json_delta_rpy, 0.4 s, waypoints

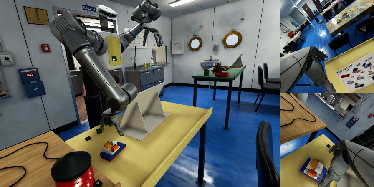R 324 -524 121, -3 1 -100, -98 22 3, 73, tips 9 -10 133, 16 112 134, 7 47 80, -11 43 71. L 433 -42 542, -9 5 -99, -97 21 10, 104, tips 9 10 133, 25 -112 135, 6 -113 135, -11 -113 131. Base. Camera 683 -1054 477, -32 91 -27, 95 31 -8

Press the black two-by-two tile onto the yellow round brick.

{"right": {"position": {"x": -23.8, "y": 8.0, "z": 2.3}, "rotation": {"roll": 0.3, "pitch": -0.3, "yaw": -1.8}, "grip": 0.58, "thumb": {"thumb_x": 1.0, "thumb_y": 10.0, "thumb_z": 1.1}, "index": {"index_x": 0.0, "index_y": -11.4, "index_z": 1.2}, "middle": {"middle_x": 0.0, "middle_y": 0.8, "middle_z": -0.6}, "ring": {"ring_x": 0.0, "ring_y": 0.0, "ring_z": 0.1}}, "left": {"position": {"x": 0.1, "y": -0.1, "z": -0.1}}}
